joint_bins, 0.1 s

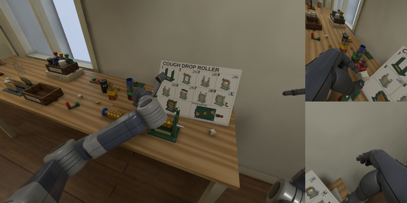R joints 43 54 1 101 19 -94 58, 536 -488 311, 77 30 -57, 36 -93 0, 96, tips 15 -12 123, 21 106 124, 4 106 125, -13 107 122, -28 104 102. L joints 10 61 -64 95 -6 -96 129, 619 27 218, 74 -38 -56, -50 -86 -7, 9, tips 15 -29 125, 16 -61 126, 7 -45 63, -10 -43 56, -22 -41 51. Torso joints 549. Base. Camera 120 2 582, 78 3 -63, 4 -100 0

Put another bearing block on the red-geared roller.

128 128 128 128 128 128 128 255 128 128 128 128 128 128 128 128 128 128 128 128 128 128 128 111 132 130 120 127 115 135 0 128 128 128 128 128 128 128 128 128 128 128 128 128 128 128 128 128 128 128
